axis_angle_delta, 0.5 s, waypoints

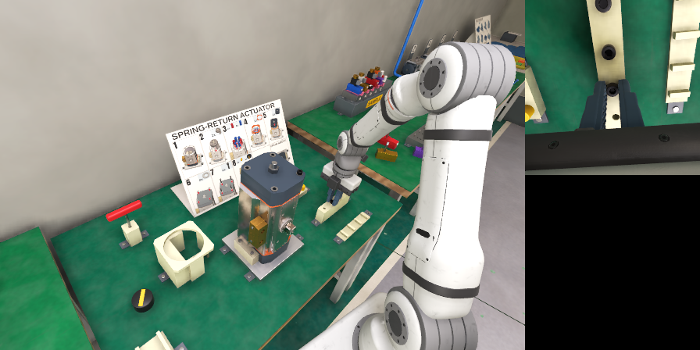R 457 -204 805, 0 0 -100, -98 -17 0, 12. Base. Camera 59 390 1451, 61 -46 -65, -54 -84 8

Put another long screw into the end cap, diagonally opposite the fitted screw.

position: 0.3 2.9 15.8; rotation: 0.00 0.00 1.00 17.1; gripper: 0.8
